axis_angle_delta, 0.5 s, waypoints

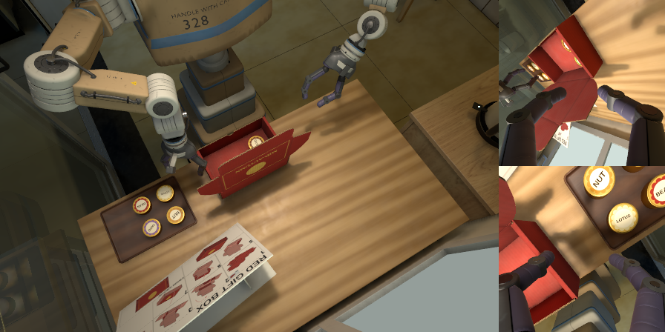R 414 -280 912, 18 -10 -98, -62 -79 -4, 68, tips 0 -43 146, 0 42 146. L 433 136 1003, 12 -66 -74, 53 67 -51, 39, tips 0 28 146, 0 -27 146. Base. Camera 785 -264 1808, -31 16 -94, 49 87 -1

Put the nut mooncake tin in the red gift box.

right position: 6.8 -8.9 -5.2; rotation: -0.74 -0.65 -0.15 11.6; gripper: 6.8; thumb: 0.0 -0.1 0.0; index: 0.0 0.1 0.0
left position: 0.0 -0.1 0.0; gripper: 3.8; thumb: 0.0 0.0 0.0; index: 0.0 0.0 0.0
base: 0.0 0.1 0.0
